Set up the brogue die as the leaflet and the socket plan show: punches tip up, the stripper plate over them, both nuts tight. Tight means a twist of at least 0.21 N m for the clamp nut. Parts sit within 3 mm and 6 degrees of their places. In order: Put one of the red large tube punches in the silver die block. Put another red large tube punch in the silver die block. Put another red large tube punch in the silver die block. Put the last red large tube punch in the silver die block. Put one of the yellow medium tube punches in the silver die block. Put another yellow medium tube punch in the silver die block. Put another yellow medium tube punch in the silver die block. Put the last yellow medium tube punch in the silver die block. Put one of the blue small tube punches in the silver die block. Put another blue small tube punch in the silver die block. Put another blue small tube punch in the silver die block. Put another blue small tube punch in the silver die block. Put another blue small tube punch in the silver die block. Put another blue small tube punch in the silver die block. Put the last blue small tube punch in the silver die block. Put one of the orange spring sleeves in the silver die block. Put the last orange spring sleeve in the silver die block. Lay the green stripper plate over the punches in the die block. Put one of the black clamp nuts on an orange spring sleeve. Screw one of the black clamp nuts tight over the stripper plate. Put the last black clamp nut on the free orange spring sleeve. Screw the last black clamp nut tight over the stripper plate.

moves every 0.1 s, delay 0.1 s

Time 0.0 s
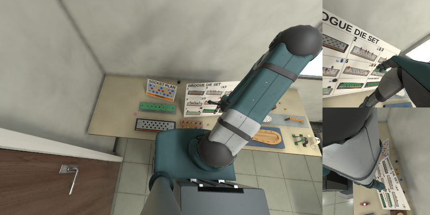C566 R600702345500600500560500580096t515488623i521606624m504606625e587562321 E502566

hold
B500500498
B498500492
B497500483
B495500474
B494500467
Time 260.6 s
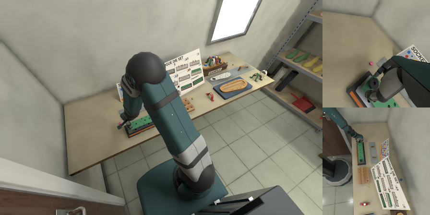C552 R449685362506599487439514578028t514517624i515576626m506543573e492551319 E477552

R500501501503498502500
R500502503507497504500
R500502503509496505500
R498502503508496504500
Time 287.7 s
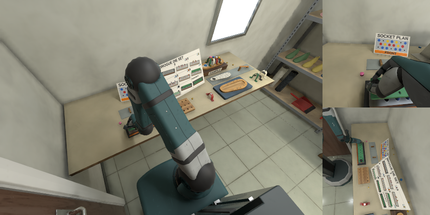C552 R449687363442581499498500600007t522531624i517562624m506545563e490558327 E477552

hold
hold
R501500500500500500500
hold
Rt498518494
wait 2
Rt499510497i501492497
Rt500501500i500499500
Rt500498500i500502500
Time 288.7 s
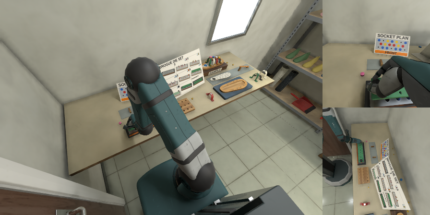C552 R448687363441581499498500600007t521532624i516562624m506545563e489559327 E477552

Rt499496500i500504500
R500500500t498490500i500510500m500500502
Rt495486500i499513501m500499506
Rt495490500i499509501
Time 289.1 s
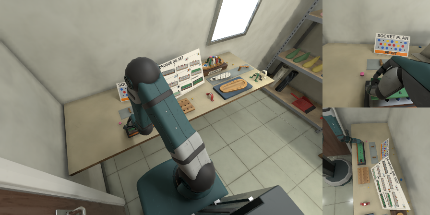C552 R448687363441581499498500600018t520524624i516569624m506545564e489559327 E477552

Rm500500506
Rt498499500m500500505
Rm500499505
hold
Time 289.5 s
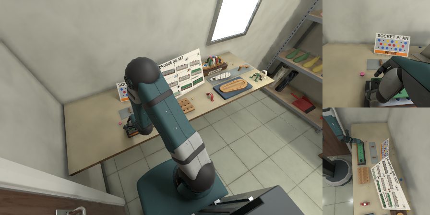C552 R448687363441581499498500600028t516517624i515576625m506544572e489559327 E477552

hold
R505497500500497495500t500495500i500506500
R508494499501495492500t500492500i500509500
R506491499501494491500
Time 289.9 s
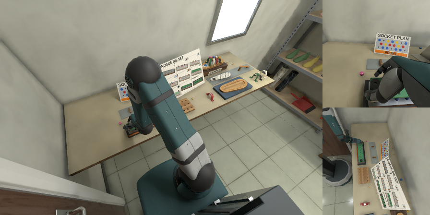C552 R449686363445584498495500600032t516515624i515579625m506543574e490558326 E477552

R502491500501493491500
R499486501502490489500i500501500
R499481499503488488500
R501476497503487487500
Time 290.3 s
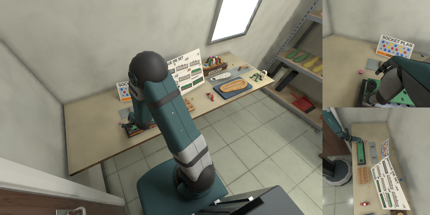C552 R451682362458591494483499599040t516509624i515584625m506543574e494552322 E477552

R502474496503486488500
R503474494504486489500
R504476493504486489500
R506478491505486490500
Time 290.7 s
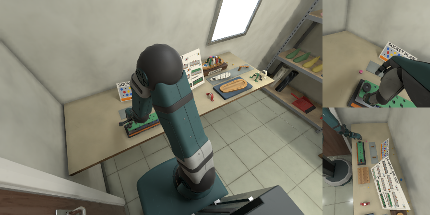C552 R452671361475597493464498593040t516509624i515584625m506543574e501543312 E477552

R506480491505486491500
R506484491505486491500
R505487492505486492500
R504490493506486492500
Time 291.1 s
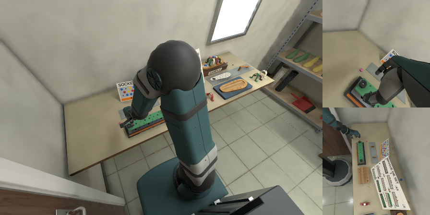C552 R455664357490599497446497584040t516509624i515584625m506543574e507537304 E477552

R503492493506487493500
R502495496504492496500
hold
hold
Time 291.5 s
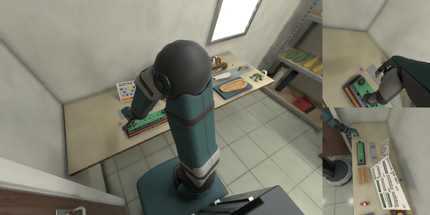C552 R457661355498600503434496575040t516509624i515584625m506543574e510535300 E477552

hold
hold
hold
hold
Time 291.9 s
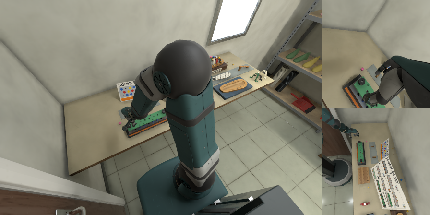C552 R457661355498600503435497576040t516509624i515584625m506543574e510535299 E477552

hold
hold
hold
hold
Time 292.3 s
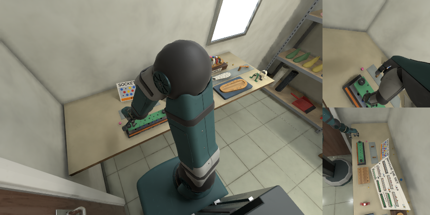C552 R457661355498600503435497576040t516509624i515584625m506543574e510535299 E477552

done
